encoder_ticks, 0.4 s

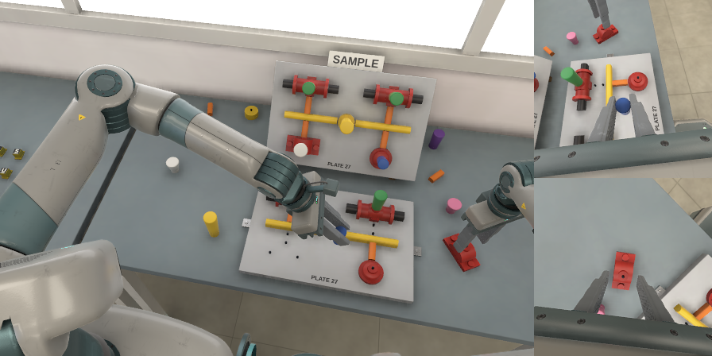R joints 93 79 -102 96 -91 80 -13, 513 -589 68, 0 1 -100, -50 87 0, 55. L joints 96 -3 -105 103 75 -42 28, 455 -288 119, 4 -58 -81, -100 -5 -1, 26. Torso joints 722. Base. Camera 14 -218 964, 55 12 -83, 18 -98 -2
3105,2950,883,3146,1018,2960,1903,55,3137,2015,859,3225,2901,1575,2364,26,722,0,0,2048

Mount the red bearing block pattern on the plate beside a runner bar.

3104,2949,883,3148,1016,2959,1905,55,3115,1888,863,3120,2915,1579,2344,0,722,0,0,2048
